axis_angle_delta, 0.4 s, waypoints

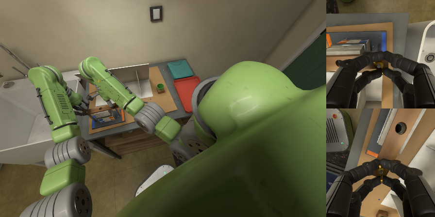R 571 -107 160, 0 0 -100, 100 -4 0, 0, tips 18 -7 146, 18 6 146, -18 8 146, -18 -5 146. L 641 41 163, 1 0 -100, 50 86 0, 0, tips 18 10 142, 18 0 141, -18 -4 141, -18 12 147. Base. Camera 86 -46 736, 39 -37 -84, -68 -73 0

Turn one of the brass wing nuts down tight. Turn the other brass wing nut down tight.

right position: 0.2 0.0 0.2; rotation: 0.34 -0.28 -0.90 0.6; thumb: 0.0 3.2 -2.1; index: 0.0 -3.8 -3.0; middle: 0.0 -4.1 -3.1; ring: 0.0 3.8 -3.1
left position: -0.2 -0.5 -0.1; rotation: -0.35 0.47 -0.81 0.9; gripper: 0.9; thumb: 0.0 0.8 0.2; index: 0.0 -0.9 0.4; middle: 0.0 -1.0 0.4; ring: 0.0 -0.9 -0.3
base: 0.0 0.0 0.0
